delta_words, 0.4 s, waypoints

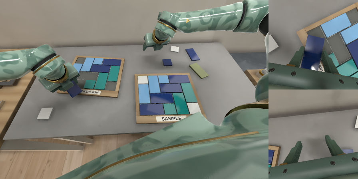R 93 375 496, -13 84 53, 98 2 21, 66. L -292 388 255, -28 92 27, 70 0 71, 49. Base. Head -23 59. Camera 452, 0 86 51, 100 0 0

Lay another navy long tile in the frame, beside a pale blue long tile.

R right 121 down 7 away 34 cw 21 tipright 1 L left 10 down 2 away 32 ccw 28 close 4 B500500500
